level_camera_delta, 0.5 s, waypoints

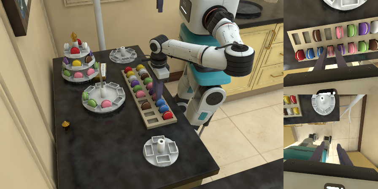R 98 458 1316, 0 100 0, -10 0 99, 50. L 65 673 798, 0 100 0, -31 0 95, 31. Base. Camera 707, 0 64 77, 100 1 0

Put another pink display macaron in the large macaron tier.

R500500500 L500500500500500500486
